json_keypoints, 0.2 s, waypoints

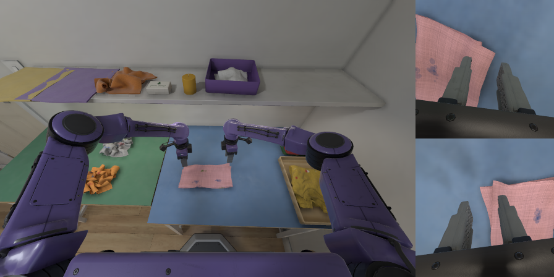R 538 -116 62, -14 -2 -99, -98 -11 14, 36. L 513 124 62, -14 -1 -99, 98 11 -14, 36. Base. Head 0 50. Camera 127 0 715, 64 0 -77, 0 -100 0
{"right": {"points": [554.4, -113.8, 180.4, 565.0, -112.5, 57.7, 510.1, -118.9, 65.6]}, "left": {"points": [530.3, 124.9, 180.9, 541.0, 126.7, 58.1, 485.9, 120.8, 66.0]}, "base": [0.0, 0.0, 0.000], "head": [0.000, 0.873]}

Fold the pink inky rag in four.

{"right": {"points": [557.4, -105.7, 182.5, 568.2, -102.1, 60.1, 516.3, -112.9, 66.9]}, "left": {"points": [512.5, 119.3, 182.6, 524.7, 122.0, 60.2, 472.1, 111.3, 66.6]}}
